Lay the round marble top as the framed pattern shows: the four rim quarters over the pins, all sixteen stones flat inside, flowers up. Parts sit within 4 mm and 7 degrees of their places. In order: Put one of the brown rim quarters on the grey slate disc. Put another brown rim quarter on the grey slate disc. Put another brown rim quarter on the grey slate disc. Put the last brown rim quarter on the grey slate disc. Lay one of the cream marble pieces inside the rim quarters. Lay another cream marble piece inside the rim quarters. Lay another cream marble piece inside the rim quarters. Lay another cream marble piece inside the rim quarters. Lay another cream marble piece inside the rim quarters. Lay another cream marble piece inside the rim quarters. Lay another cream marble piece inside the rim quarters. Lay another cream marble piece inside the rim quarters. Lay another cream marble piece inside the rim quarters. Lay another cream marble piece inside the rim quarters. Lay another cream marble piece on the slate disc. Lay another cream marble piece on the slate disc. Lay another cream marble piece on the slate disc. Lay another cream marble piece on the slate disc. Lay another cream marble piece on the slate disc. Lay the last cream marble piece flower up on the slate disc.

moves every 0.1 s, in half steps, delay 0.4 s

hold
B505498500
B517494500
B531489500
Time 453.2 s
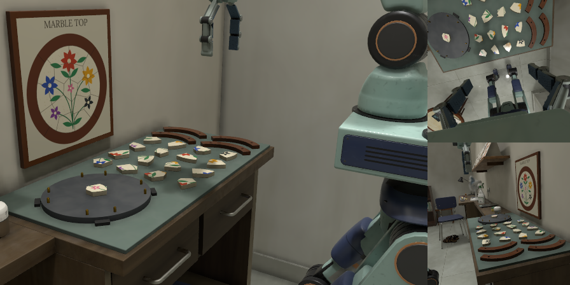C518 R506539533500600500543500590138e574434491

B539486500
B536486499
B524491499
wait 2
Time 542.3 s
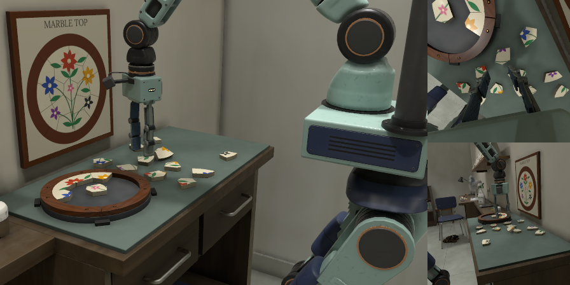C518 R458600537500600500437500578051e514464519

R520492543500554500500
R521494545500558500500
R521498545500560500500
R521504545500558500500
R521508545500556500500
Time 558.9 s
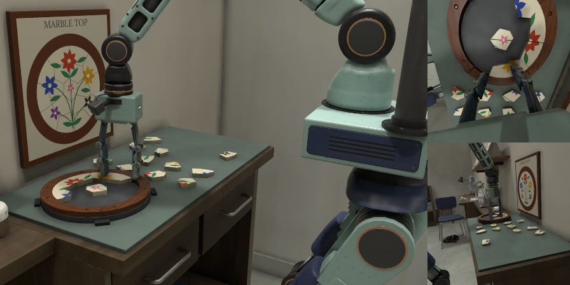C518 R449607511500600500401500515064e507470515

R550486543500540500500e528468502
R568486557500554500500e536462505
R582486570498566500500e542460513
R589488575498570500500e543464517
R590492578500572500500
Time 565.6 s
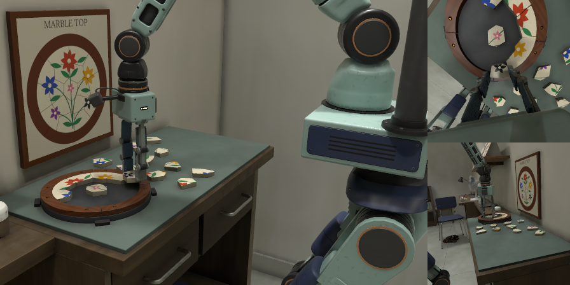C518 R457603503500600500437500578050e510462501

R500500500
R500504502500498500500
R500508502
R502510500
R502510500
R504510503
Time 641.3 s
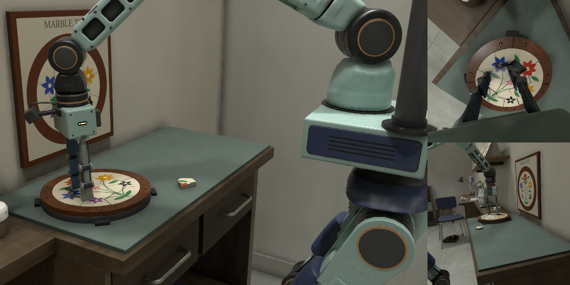C518 R433607484504600503443500582049e498481491

hold
R500492500
R504482503
R518480512
R538484522500500502495
R560484537
R580482547
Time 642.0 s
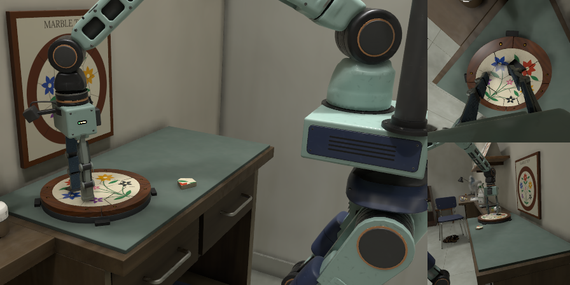C518 R433606484504600503443500582058e498480491

R592486558498500502500
R602490562498498502500
R607498565
R606506562500498500500
R600512561
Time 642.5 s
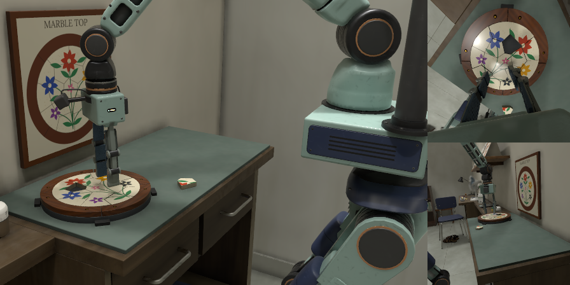C518 R448601493502600502443499582053e505468495

R590516557498500500500
R574518546498500502500
R558518534
R536512522
R520508512
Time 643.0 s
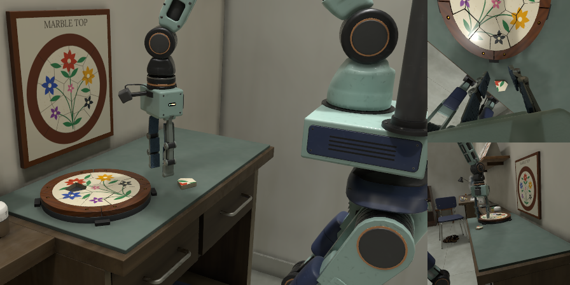C518 R476602510500600501442499581053e518455505

R509504506
hold
R500500500
hold
R500502500
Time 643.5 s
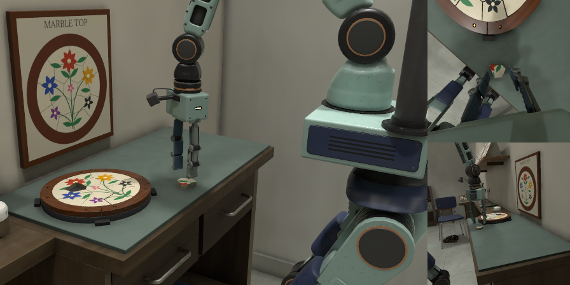C518 R487605517499600500442500581053e522454512

R500514500500498500500
R500524500
R498526500
R500522498
R500514498
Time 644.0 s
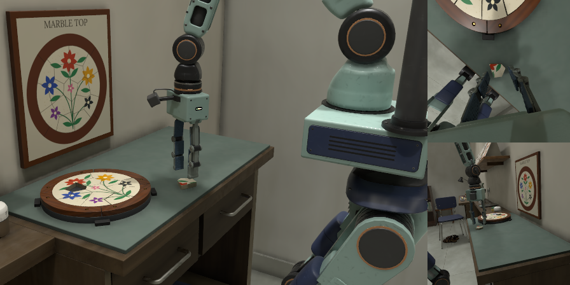C518 R487606517499600500442500581053e522454512

R500508500
hold
R500500500
R500500500500500500483
hold
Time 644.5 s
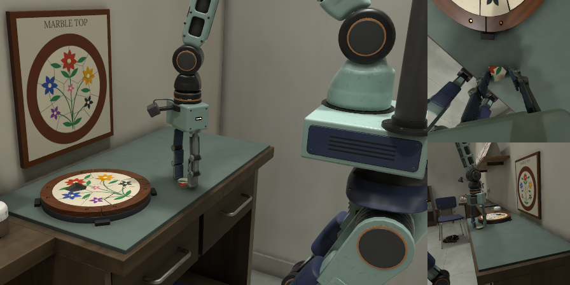C518 R487611517500600500441500581053e517458513

hold
hold
hold
R500500500500500500494
R500498500
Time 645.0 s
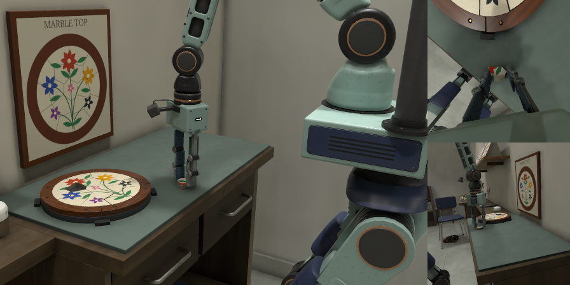C518 R487611517500600500441500581040e517458513

R500488500
R500476500
R500468500
R500464498
R502472498
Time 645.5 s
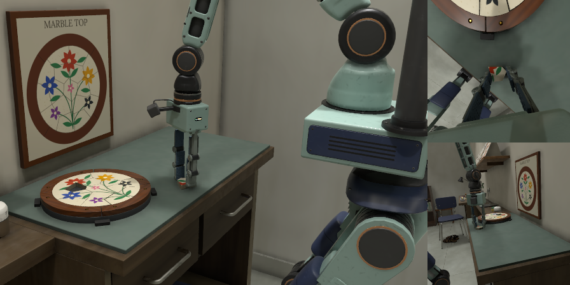C518 R487611517500600500441500581040e517458513

R500484500
R500494502
hold
hold
hold
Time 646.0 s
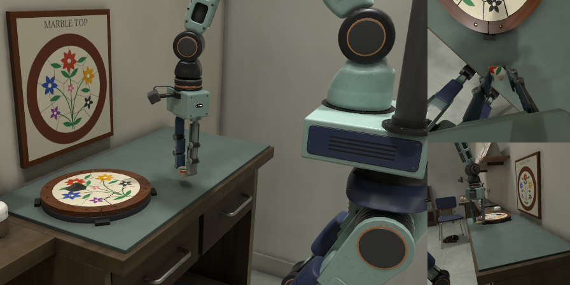C518 R487603517499600500441500581040e523453512

R489498496500512500500
R479494492500526500500
R468492487500540500500
R458492483500550500500
R451492480500560500500
R446492477500566500500
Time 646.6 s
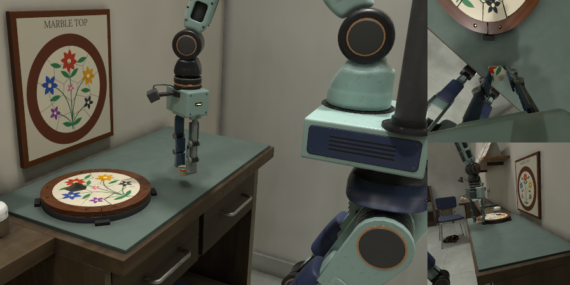C518 R486603517499600500444500583040e523452512

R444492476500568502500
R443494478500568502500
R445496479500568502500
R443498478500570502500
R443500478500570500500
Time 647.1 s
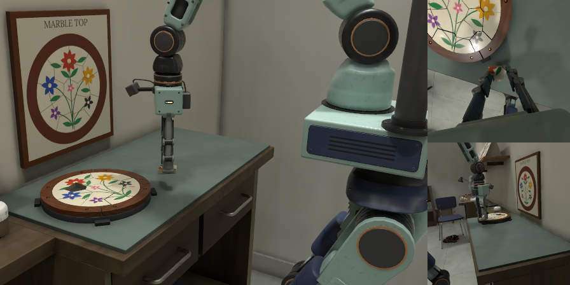C518 R475600512500600500490500600040e519454503

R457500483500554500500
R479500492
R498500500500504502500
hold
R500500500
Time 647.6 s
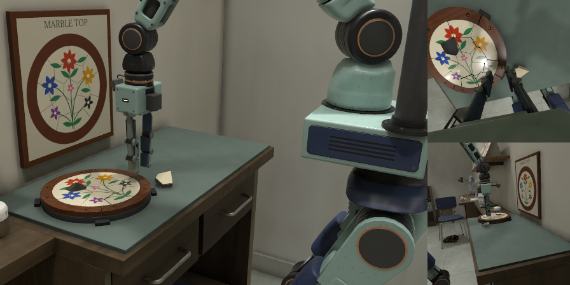C518 R458600506500600501557499582034e511461490

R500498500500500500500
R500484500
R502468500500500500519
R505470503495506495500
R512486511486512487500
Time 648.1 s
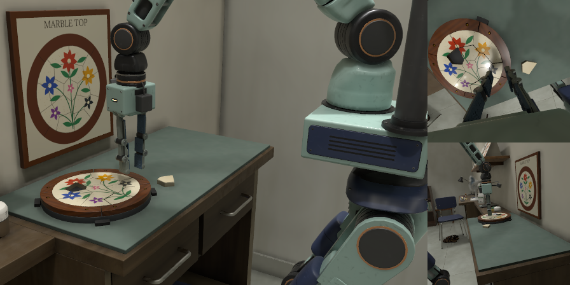C518 R457600505500600501562500579034e511461490

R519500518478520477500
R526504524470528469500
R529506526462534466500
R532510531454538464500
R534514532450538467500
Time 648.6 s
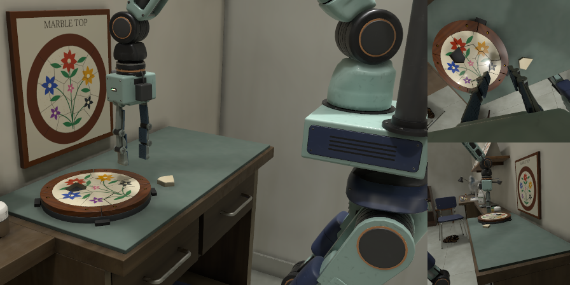C518 R458594506504600496565500576053e513459493

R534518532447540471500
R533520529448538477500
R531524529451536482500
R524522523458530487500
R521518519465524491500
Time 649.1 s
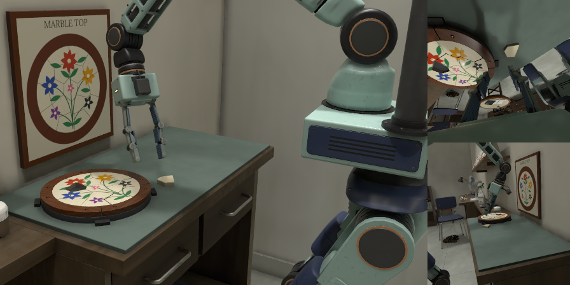C518 R466596513526586457586500551053e504474515

R514514511477516493500
R509510506486508497500
R504504503494504499500
hold
hold
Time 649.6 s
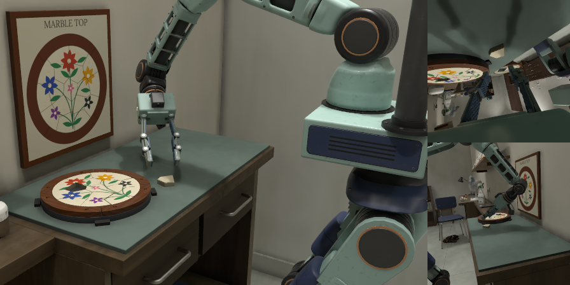C518 R473601520519556419597500523053e506496540

hold
R498522500500502500500
R498542502500504500500
R498542500
R498530500
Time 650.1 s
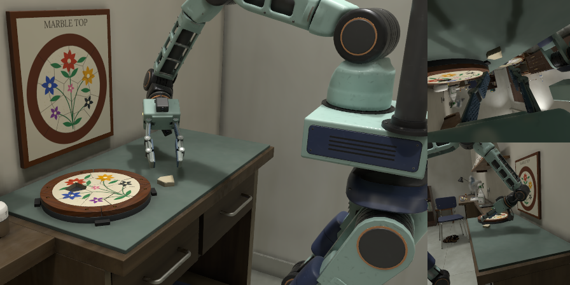C518 R474602521516550415598500519053e507500544

R500516500
hold
hold
hold
R500502500
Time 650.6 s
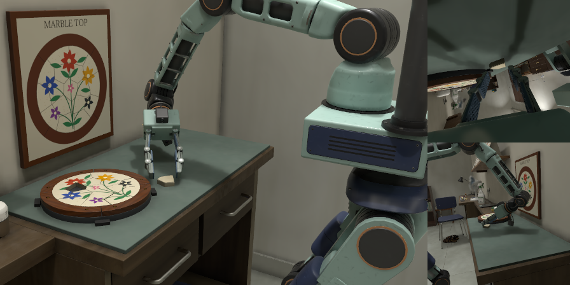C518 R474610521515550415598500517053e506507545

R500506500
R500508500
R500508500
R500510500
R500510500
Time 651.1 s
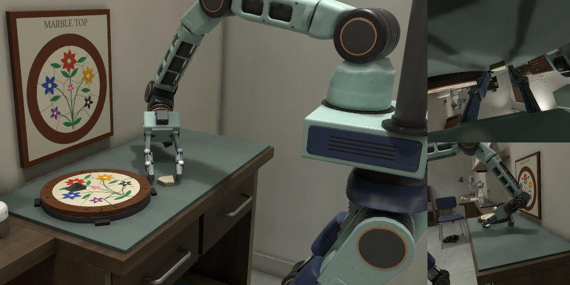C518 R474611521515550415598500517053e506507545

R500508500
R500500500
hold
hold
hold
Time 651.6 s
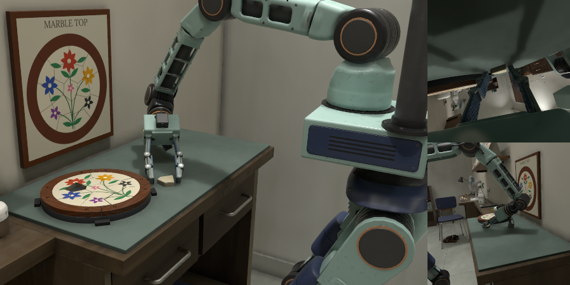C518 R474613521515550415598500517053e506509546

hold
hold
hold
R500498500500500500480
hold
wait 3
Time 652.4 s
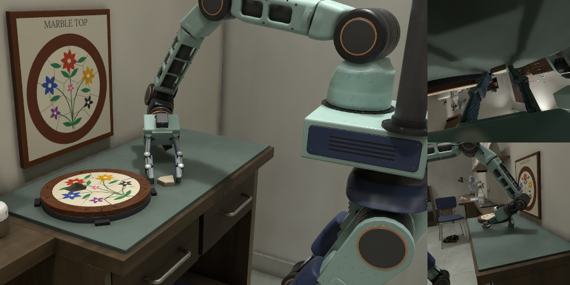C518 R474613521515550415598500517053e506509546

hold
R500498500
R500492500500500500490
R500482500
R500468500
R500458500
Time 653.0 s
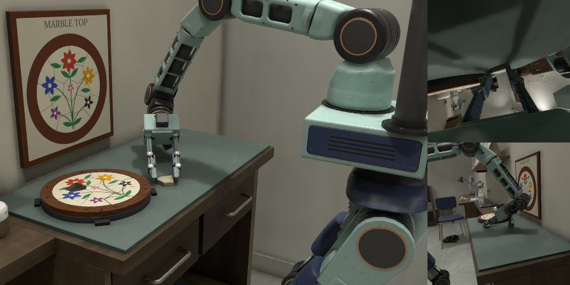C518 R474613521515550415598500517039e506509546

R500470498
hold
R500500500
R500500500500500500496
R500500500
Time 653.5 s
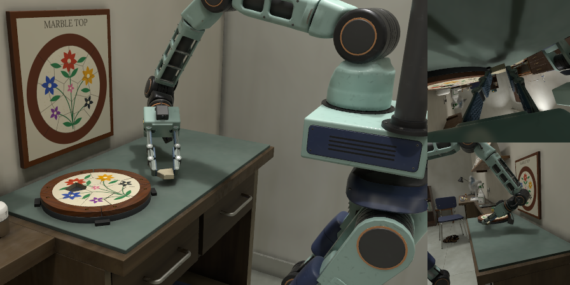C518 R474607521515550415599500517041e506503545

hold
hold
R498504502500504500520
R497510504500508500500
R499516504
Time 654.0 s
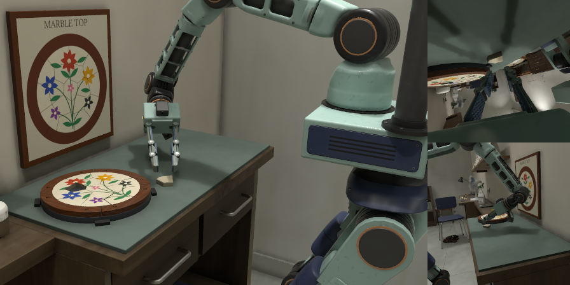C518 R474605521515550415598500517033e507502545

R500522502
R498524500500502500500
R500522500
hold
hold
